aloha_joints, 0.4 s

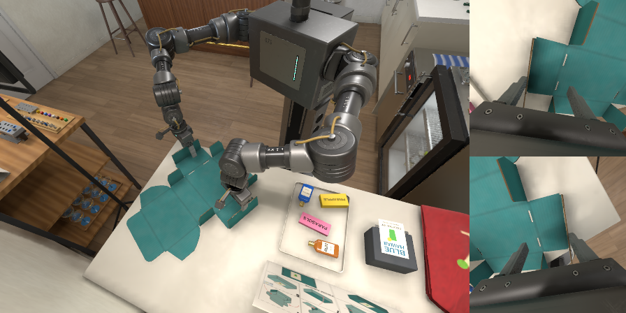R joints 96 19 -109 89 -67 8 -18, 556 -131 95, 0 11 -99, -2 -99 -11, 80. L joints 95 27 -108 90 -69 7 -28, 561 200 94, 0 -10 -99, -2 -99 10, 80. Torso joints 753. Base. Camera 754 509 852, -34 -49 -80, -75 65 -8
[1.653, 0.476, -1.879, 1.569, -1.208, 0.121, -0.487, 0.73, 1.667, 0.326, -1.906, 1.549, -1.168, 0.136, -0.319, 0.73, 0.753, 0.000, 0.000, 0.000]

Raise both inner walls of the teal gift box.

[1.620, 0.615, -1.883, 1.549, -1.147, 0.157, -0.639, 0.73, 1.630, 0.501, -1.910, 1.595, -1.095, 0.130, -0.446, 0.73, 0.752, 0.000, 0.000, 0.000]
